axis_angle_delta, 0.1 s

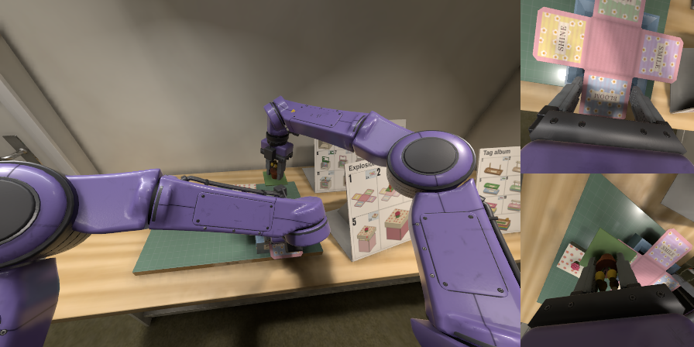R 606 -165 167, 0 0 -100, -77 -63 0, 34. L 398 -137 102, 42 -4 -90, -9 -100 0, 86. Base. Camera 135 -17 538, 78 -16 -61, -20 -98 0

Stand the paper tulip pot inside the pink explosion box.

right position: 0.0 0.0 0.0; gripper: 3.2
left position: -0.1 0.0 -0.4; gripper: 8.2
base: 0.0 0.0 0.0
